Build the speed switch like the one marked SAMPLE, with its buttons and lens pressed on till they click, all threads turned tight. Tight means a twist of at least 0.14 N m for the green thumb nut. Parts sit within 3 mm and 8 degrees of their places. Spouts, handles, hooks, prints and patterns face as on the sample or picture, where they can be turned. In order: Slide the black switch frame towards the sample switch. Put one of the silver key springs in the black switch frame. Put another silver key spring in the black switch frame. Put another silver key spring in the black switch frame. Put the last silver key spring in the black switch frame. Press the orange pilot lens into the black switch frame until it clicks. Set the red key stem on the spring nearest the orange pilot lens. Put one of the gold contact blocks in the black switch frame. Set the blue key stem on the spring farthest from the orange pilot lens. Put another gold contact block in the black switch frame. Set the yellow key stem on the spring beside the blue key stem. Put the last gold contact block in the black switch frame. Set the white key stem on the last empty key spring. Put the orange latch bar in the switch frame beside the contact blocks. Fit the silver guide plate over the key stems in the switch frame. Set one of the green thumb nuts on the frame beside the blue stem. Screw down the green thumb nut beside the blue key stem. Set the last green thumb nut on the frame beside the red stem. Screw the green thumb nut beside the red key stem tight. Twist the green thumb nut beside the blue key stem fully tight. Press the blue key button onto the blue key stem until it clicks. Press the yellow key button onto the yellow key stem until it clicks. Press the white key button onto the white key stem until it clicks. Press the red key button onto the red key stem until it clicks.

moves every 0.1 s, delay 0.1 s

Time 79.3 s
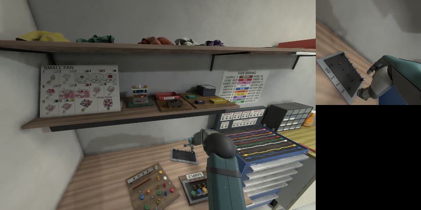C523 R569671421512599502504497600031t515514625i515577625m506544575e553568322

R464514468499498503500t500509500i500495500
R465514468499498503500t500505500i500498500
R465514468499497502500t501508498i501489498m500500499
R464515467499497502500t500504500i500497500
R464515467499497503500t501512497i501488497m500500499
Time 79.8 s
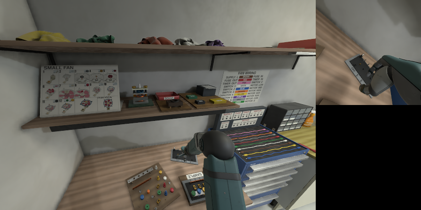C523 R550679403507600502499498600014t515526624i516565625m506544574e546561316

R464514468499496503500t500500501i500503501m500500501
R464514468499496502500m500500501
R465514468499496502500
R465516468499495502500
R466520470498495502500t500499500i499501500
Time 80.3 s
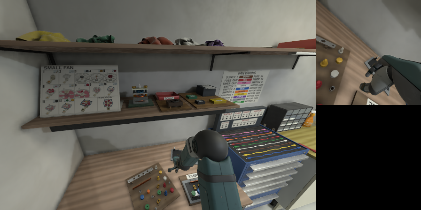C523 R531687385503600501492499600013t515527625i516566626m506544575e539558313

R473531477499496502500
R481540484
R490537492499499501500
R496526498
R499514499
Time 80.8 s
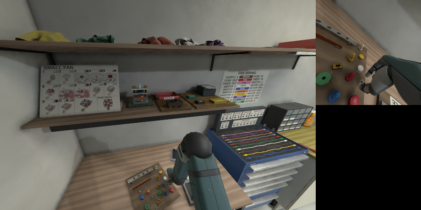C523 R521704376500600500487500599014t515527625i515566626m506544575e533566321

R499506500
hold
R500500500
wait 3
R500502500t500504499i500497499m500500499
R500504500t501507499i501494499m500500497
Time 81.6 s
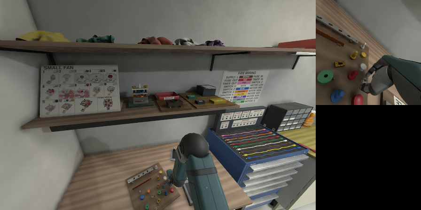C523 R521707376500600500487500599014t515527625i515566626m506544575e532569324

Rt500505500i500495500m500500499
Rt500503500m500500501
Rt499503500i500497500
Rt499504500i500495500
hold
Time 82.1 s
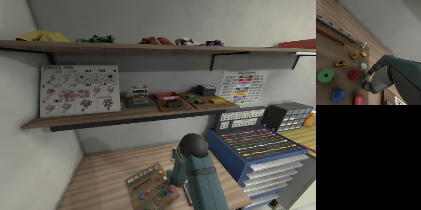C523 R521708376500600500487500599005t515533624i515561625m506544574e532570324

Rt500501500i500498500
Rt501503499i501497499m500500499
R500499500t501506498i501495498m500500497
R500490500
R502479502t501507498i501494498m500500497
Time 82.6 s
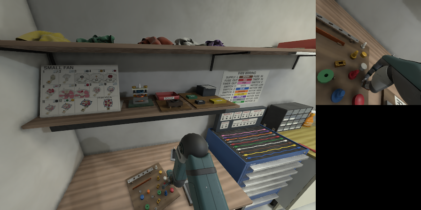C523 R521707376500600500487500599001t515535624i516558625m506544573e532570324

R509470510501502500500m500500497
R517467521500505500500m500500497
R526476532500507500500m500500497
R533488540500508500500
R536495544500508500500m500500497
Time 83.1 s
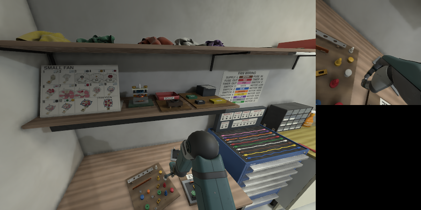C523 R528694385500600500493500600001t515535624i516558625m506544569e536562318

R537496544501507500500
R538495543501507500500
R537496543501507500500m500500498
R537496543501506500500
R536496543501505499500
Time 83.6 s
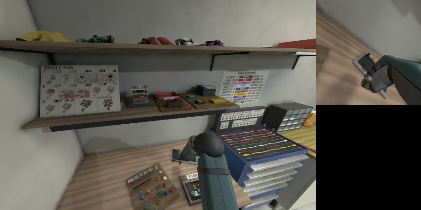C523 R547691408500600501507499600001t515535624i516558625m506544566e545570325

R536495543501505499500
R537495543501505500500
R536495543502505500500
R536497543502504500500
R535502541501504500500
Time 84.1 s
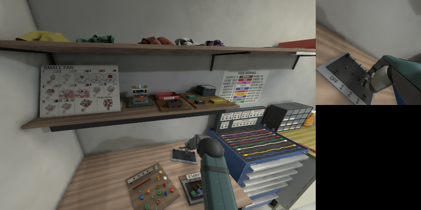C523 R566689432500600501517499599001t515535624i516558625m506544565e553583333

R531509537501503500500
R519516523
R507519509501501500500
R501513502
R501506501
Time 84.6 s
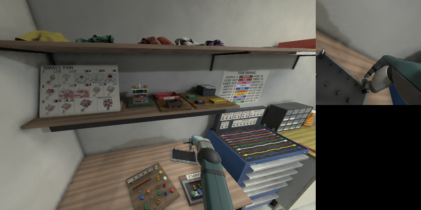C523 R578694447500600501522499598001t515535624i516558625m506544565e559604339

R501503500
hold
hold
hold
hold
R499503499
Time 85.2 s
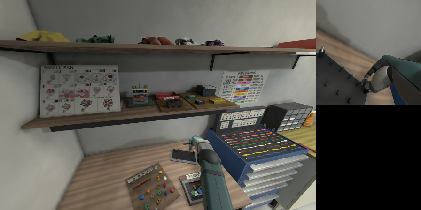C523 R579696447500600502522498598001t515535624i516558625m506544565e559605340

R498507498
R499509499
R500509500
R500511500
R500514500
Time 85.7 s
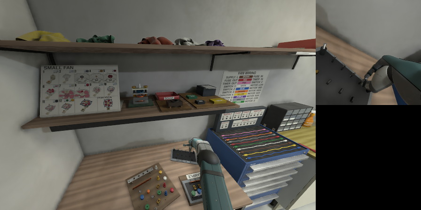C523 R578700447500600502522498598001t515535624i516558625m506544565e559607340

R500514500
R500512500
R500508499
hold
hold
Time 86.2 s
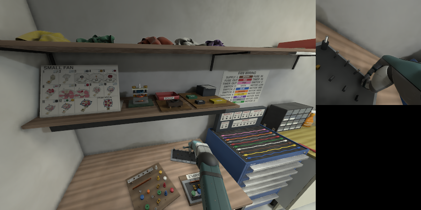C523 R578706447500600502522498598001t515535624i516558625m506544565e559612341

hold
Rt501503499i500497499
Rt500499500i500499500
Rt500498500i500502500
Rt500496500i500504500
hold
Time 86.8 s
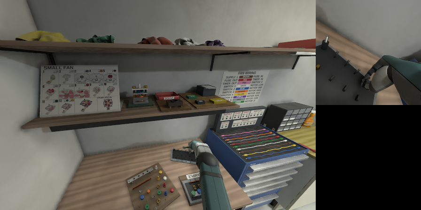C523 R578706447500600502522498598003t515534624i516559626m506544565e559612341

Rt500498500
Rt500499500m500499504
Rt500499500i499501500m500499505
R500494500m500500504
R500484500m500500502
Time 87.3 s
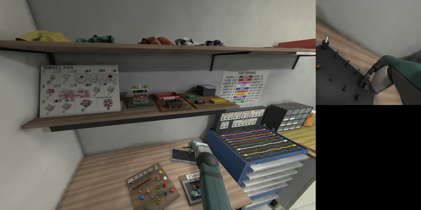C523 R578706447500600502522498598007t515531624i516563626m506543568e559612341

R497472497t500496501i500503500m500500502
R491463491500499500500i500503500m500500502
R482467482500497500500m500500502
R472481471500496500500t500498500m500500502
R466495463499496500500m500500502
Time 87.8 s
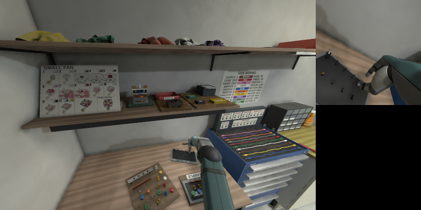C523 R574692443500600503520497598012t515528625i515566626m506543571e557596338

R463501461499495500500m500500502
R462503462499495500500m500500502
R462503462499495500500
R462503461499494500500m500501501
R462503461499494500500
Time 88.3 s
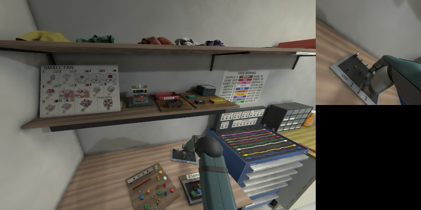C523 R555691422500600503511497599013t515527625i515567626m506543574e549577330

R462503462499494500500
R462503462499494500500
R462503462499493500500
R461503462499492500500
R461503462499492500500
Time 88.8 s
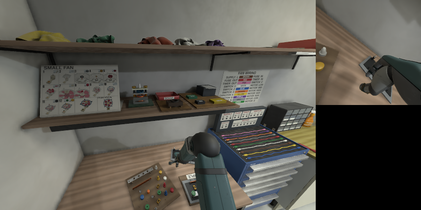C523 R535693401500600502498498600014t515527625i515567626m507544574e540567323

R461503462499492500500
R461503462499491500500
R461502461499491500500
R461503461499490500500
R461503462499490500500
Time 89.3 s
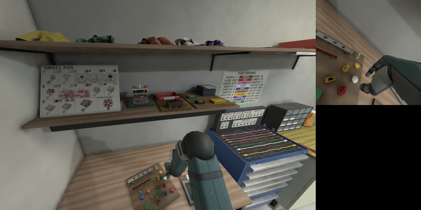C523 R515694380500600501482499598014t515527625i515567626m507544574e530561316

R461503461499489500500
R461503461499488500500
R464510464499489500500
R469522469499491501500
R477527479500493501500
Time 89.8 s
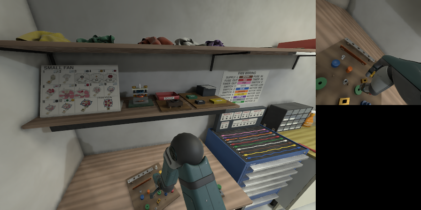C523 R496697360500600500462500592014t515527625i515567626m507544574e520560311

R488525490
R496517496
R499509499
R499503500
hold
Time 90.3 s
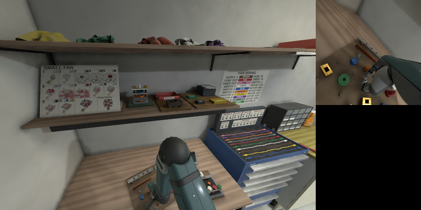C523 R490707354500600500456500590014t515527625i515567626m507544574e512568317

R500500500
hold
hold
R500500500
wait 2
Rt500503499i500497499
R501500500t501506499i501494499m500500498
Rt500505500i500495500m499500500
hold
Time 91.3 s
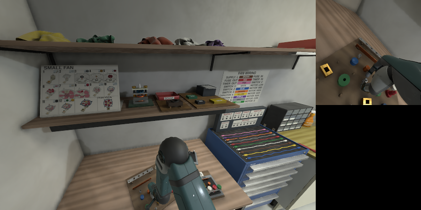C523 R490708354500600501456499590008t515530624i516563625m507544573e512568317

Rt500502501i500497501m500500501
Rt500504500i500496500
Rt500505500i501495500
Rt500505500i501494500
Rt500502499i500497499
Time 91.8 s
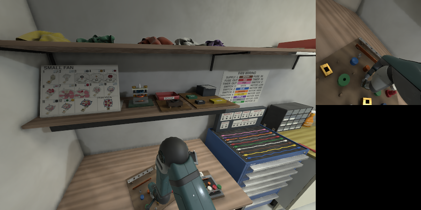C523 R490708354500600500456499590002t515534625i516559626m506544574e512568317

Rt500505498i500494498m500500498
Rt501506497i501493497m500500497
R500498500t500508498i501493498
R500489500m500500497
R502480501t501508498m500500497
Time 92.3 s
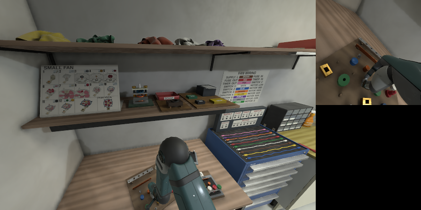C523 R490707354500600500456500590001t515535624i516557626m506544571e512568317

R510473510500503500500m500500497
R518472521500507500500
R527480532500509500500t501507498m500500497
R533490539500511500500
R536496542500511500500
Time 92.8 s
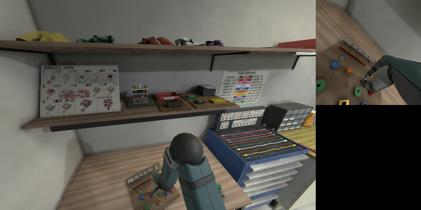C523 R499695365500600501466499594001t515535624i516558626m506544567e521559311

R537497542500511500500m500500498
R537496542500510500500
R537495542501510500500
R537496541501509500500
R537496541501508499500
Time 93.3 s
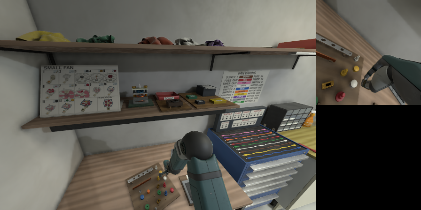C523 R517693387499600501486499599001t515535624i516558626m507544565e531562317

R537496542501508499500
R537495542501508500500
R537495541501507500500
R537496541501507500500
R537496541501506500500
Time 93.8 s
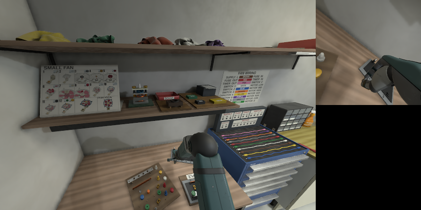C523 R536690410500600501500499600001t515535624i516558626m507544565e540569324

R536496541501506500500
R536496541501505500500
R536496541501505500500
R536496541501505500500
R535497541501505500500
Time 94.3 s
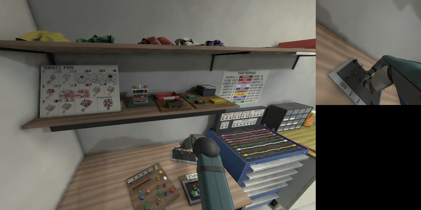C523 R555688432500600502511498599001t515535624i516558626m507544565e548581332

R533503538501504500500
R529512533501503500500
R518518520
R507518508
R501512502501500500500
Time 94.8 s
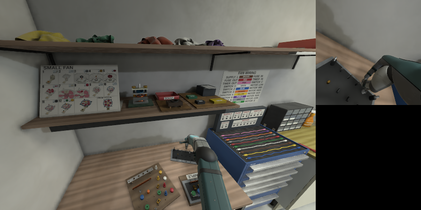C523 R569693448500600502517498599001t515535624i516558626m507544565e554602339

R500506500
hold
hold
R500500500
hold
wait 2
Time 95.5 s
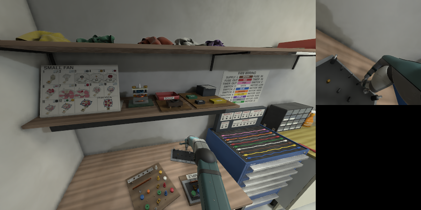C523 R569696449500600502517498599001t515535624i516558626m507544565e555605340

R500504500
R500507500
R500509500
R500509500
R500511500
R500513500
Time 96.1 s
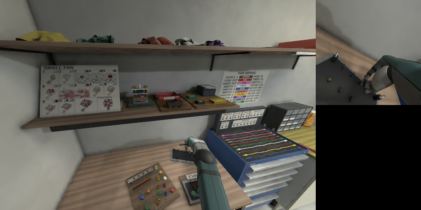C523 R569699449500600503517497599001t515535624i516558626m507544565e555607341

R500514500
R500513500
R500508500
hold
hold
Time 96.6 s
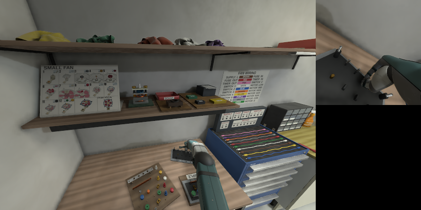C523 R569706449500600502517498599001t515535624i516558626m507544565e555612342

Rt501505499i501494498
Rt500502500i500498500
Rt500499500i500501500
Rt500497500i500503500
Rt500495499i499505499
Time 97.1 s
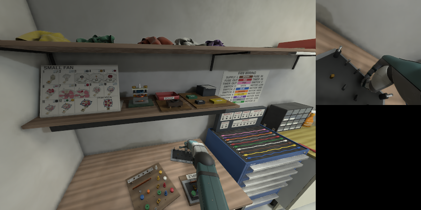C523 R569706449500600502517498599002t515534625i516559626m507544565e555612342

Rt500494499i499507499m500499503
Rt500497500i499504500m500498504
Rt500499500m500500507
R500498500m500500505
R500489500t500501500i500499500m500501504
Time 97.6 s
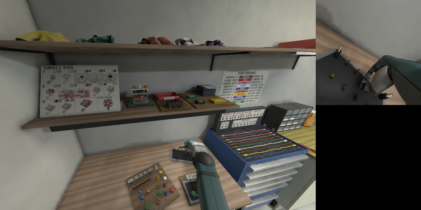C523 R569706449500600502517497599010t515529624i515565626m507543569e555612342

R499479498t500498500i500502499
R493470488500499500500m499500502
R485469477500498500500i500502500
R477479466500497500500
R472493458499497500500
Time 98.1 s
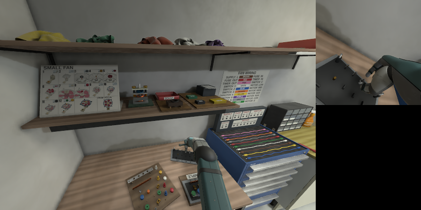C523 R566695444500600503515497599012t515528624i515566625m506543574e553597338

R470500455499496500500
R470501455499496500500
R469502455499496500500
R469502455498495500500
R468502455498495500500
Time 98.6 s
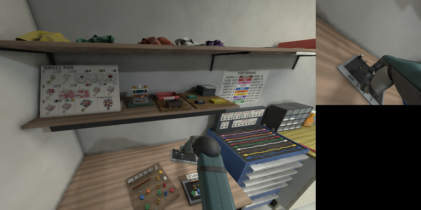C523 R551693420500600503508497600013t515527624i515567626m506543574e547577330

R468502455499495500500
R468502455499494500500
R468502455499494500500
R469502455499494500500
R469501455499493500500
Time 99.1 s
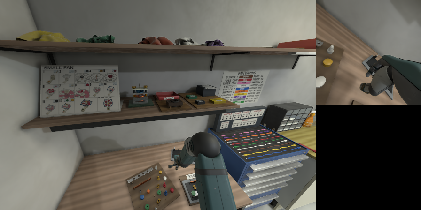C523 R534694396500600502498498600013t515527624i515567626m506543574e540566321

R468501455499492500500
R468502455499492500500
R468502455499491500500
R468501455499491500500
R467501454499490500500
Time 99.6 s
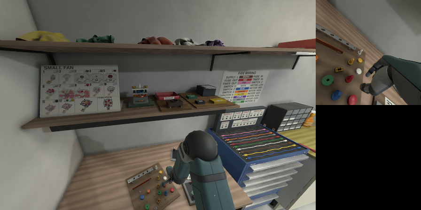C523 R516694369500600502481499598013t515527624i515567626m506543574e530558312

R467502454499489500500
R467502454499488500500
R468504456499488500500
R471515463499489501500
R476527472499491501500
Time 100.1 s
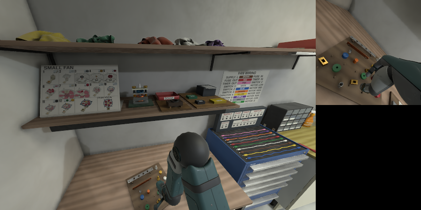C523 R502695347500600501462499593013t515527624i515567626m506543574e522556307

R485528484499495500500
R494523492500498500500
R499513496
R500506498500500500500
R499502499
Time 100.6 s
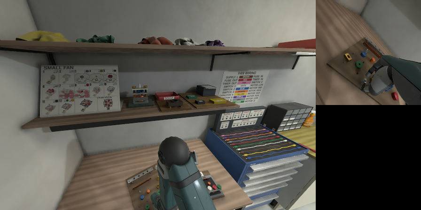C523 R496707338500600500454500589013t515527624i515567626m506543574e512566315

hold
hold
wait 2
R501500500t500502500i500497499
R502500499t501505499i501494498m500500498
Rt500504500i500495500m500500501
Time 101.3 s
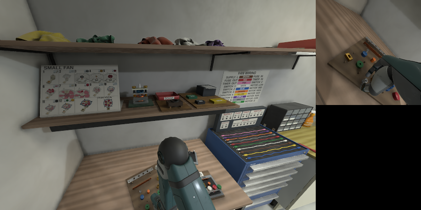C523 R496708338500600500454500589011t515528624i515565625m506543574e512567315

Rt500503501i500498501m500500501
Rt500502501i500499501
Rt500503500i500496500
Rt500505500i501495500
Rt499505500i500495500
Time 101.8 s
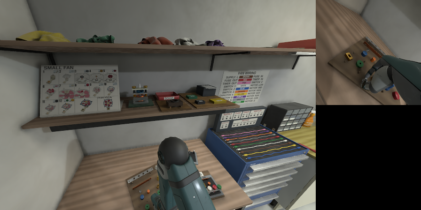C523 R496708338500600500454500589004t515533624i516560625m506543574e512567315

Rt500501500i500498500
Rt500503498i500496498m500500499
Rt501506497i501493497m500500497
R500498501i501494498
R499489502t501508498m500500497
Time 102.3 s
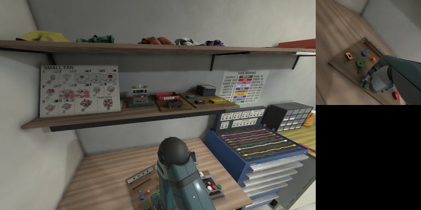C523 R496708338500600500454500589001t515534624i516557625m506543573e512567315

R500479505500501500500i501494499m500500497
R507472514500504500500t501507499m500500497
R516470524500508500500t501506499i501493498m500500497
R524479536500510500500
R528490545500512500500m500500497
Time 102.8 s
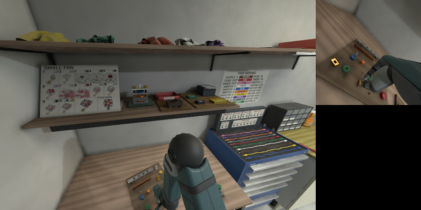C523 R500695346500600500462500592001t515535624i516557626m506544569e519557307

R529496550501512500500
R530497550501511500500
R530496549501510500500m500501498
R530496549501509500500
R530496549501508499500
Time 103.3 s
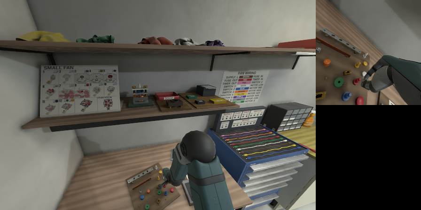C523 R515693372499600501482499598001t515535624i516557625m506544566e529558312

R531496549501508499500
R531496549501508500500
R530496549501507500500
R529496549501506500500
R529496549501506500500
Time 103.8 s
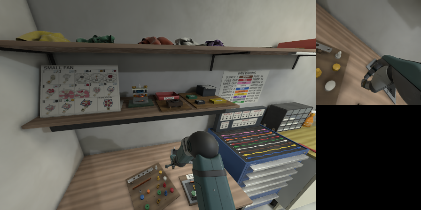C523 R530691399500600501496499600002t515535624i516557625m506545565e537564320

R530496549501505500500
R530496549501505500500
R529496548501505500500t502507498
R529496549501504500500
R529496549501504499500
